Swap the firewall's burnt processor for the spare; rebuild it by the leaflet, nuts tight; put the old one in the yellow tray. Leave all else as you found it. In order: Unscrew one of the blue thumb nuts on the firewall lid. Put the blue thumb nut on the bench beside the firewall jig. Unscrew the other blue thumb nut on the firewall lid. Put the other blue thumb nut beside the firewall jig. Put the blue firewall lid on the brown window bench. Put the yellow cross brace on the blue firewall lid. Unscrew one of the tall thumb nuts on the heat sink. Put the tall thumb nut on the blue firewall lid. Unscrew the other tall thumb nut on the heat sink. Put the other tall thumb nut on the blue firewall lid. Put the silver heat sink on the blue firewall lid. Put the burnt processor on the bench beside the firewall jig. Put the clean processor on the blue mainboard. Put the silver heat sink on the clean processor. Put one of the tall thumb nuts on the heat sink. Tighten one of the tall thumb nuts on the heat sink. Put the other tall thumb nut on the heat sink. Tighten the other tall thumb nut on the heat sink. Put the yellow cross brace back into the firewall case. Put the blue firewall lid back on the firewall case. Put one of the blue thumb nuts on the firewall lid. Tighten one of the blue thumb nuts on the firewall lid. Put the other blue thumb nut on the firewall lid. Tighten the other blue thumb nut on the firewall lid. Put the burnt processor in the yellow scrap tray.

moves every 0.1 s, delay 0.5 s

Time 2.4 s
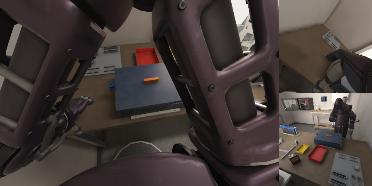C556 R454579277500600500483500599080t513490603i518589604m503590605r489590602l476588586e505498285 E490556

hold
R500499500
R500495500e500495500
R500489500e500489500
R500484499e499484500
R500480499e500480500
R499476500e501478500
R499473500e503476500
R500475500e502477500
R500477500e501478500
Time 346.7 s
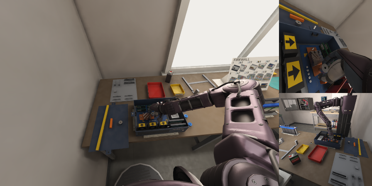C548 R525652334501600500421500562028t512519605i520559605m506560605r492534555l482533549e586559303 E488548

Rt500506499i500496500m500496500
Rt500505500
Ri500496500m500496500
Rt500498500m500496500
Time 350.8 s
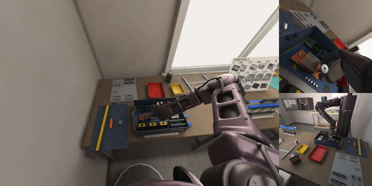C548 R525652334501600499471501596027t512519604i520559605m505559605r492534551l482533546e582564305 E488548

hold
hold
Rt500504501i500496501m500495500
hold
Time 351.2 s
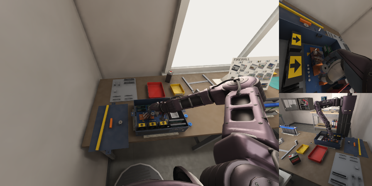C548 R525651334500600500417500556028t512519604i520560605m505560605r492534555l482533549e586559303 E488548

R499499500500501499500t500505500i500495500m500494500
Rt500506500i500493500m500494500
R499499499500501500500t500501500i500498500m500494500
R499500499500504500500t501506498i499497498m500498498
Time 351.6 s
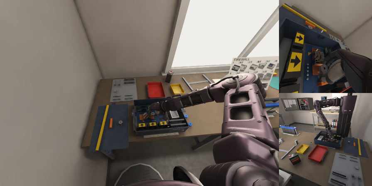C548 R525651334499600500416499554027t512520604i520559605m505559606r492534555l482533550e586559303 E488548

R499501498500523500500t501513496i499495498m500496497r500500498l500500498
R500500498500543500500t502518494i499492497m500494496
R501499499500554500500i499494499r500500497e505533489
R499499500500557500500i499493498m500493497l501500498
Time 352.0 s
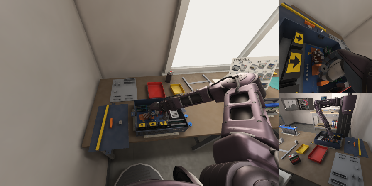C548 R525651334500600500416500555020t512522605i520555606m505554606r492534555l482533550e586558303 E488548

R499499500501557500500t503514496i498491497r500500498
R499499500501554500500r500500498l501500498e474522512
R498499499500543500500e469506519
R497500499500532499500t504516496i499492498r500500498l500500498e463480529
